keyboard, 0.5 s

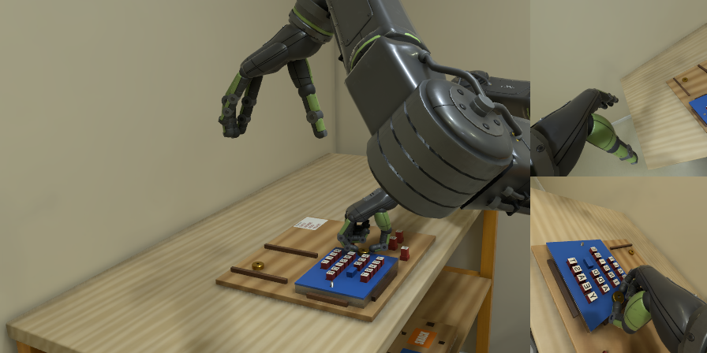R 177 478 1063, -7 99 -11, -100 -7 0, 10, tips 17 30 106, 18 66 107, 6 44 74, -10 40 66, -21 39 59. L 9 145 744, 0 100 0, 91 0 -41, 96, tips 15 12 123, 21 -106 124, 4 -106 125, -13 -107 122, -28 -104 102. Base. Camera 515, -1 27 96, 100 5 0

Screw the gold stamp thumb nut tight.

R> k4 e49 l6 x10 thumb 0 1 -1 middle 1 0 -2 ring 0 1 -2 little 0 1 -1 L> a1
